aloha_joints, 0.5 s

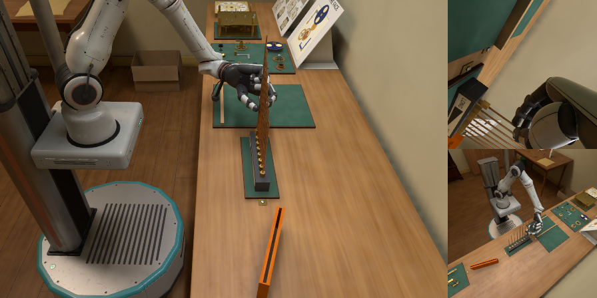R joints -31 29 121 -132 102 27, 601 -9 146, 10 -99 3, 99 10 -2, 0, tips 21 57 176, 34 77 177, 8 77 178, -14 61 79, -31 60 72. Torso joints 430. Base. Camera 497 -870 743, 0 74 -67, 100 1 1
[-0.547, 0.502, 2.111, -2.312, 1.787, 0.466, 0.00, 0.021, 0.057, 0.176, 0.034, 0.077, 0.177, 0.008, 0.077, 0.178, -0.014, 0.061, 0.079, -0.031, 0.060, 0.072, 0.430, 0.000, 0.000, 0.000]

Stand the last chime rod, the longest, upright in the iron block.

[-0.546, 0.523, 2.108, -2.315, 1.791, 0.482, 0.00, 0.022, 0.069, 0.171, 0.032, 0.071, 0.175, 0.008, 0.071, 0.175, -0.014, 0.062, 0.079, -0.031, 0.060, 0.072, 0.430, 0.000, 0.000, 0.000]
